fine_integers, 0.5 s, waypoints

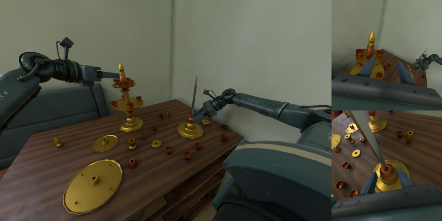R 417 -530 98, 58 45 -68, 61 -79 0, 55. L 616 -180 347, 31 -92 -24, -95 -32 2, 60. Base. Head -39 29. Camera 100 -57 439, 68 -55 -48, -63 -78 0
41724,-52960,9799,-25264,-8578,-10926,5467,61594,-18034,34748,16583,-11636,12768,5982,0,0,0,-6810,4986

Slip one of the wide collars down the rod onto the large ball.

38780,-57579,11526,-26508,-6298,-11477,6767,61573,-18052,34758,16630,-11624,12843,5982,1,-1,1,-6836,4986
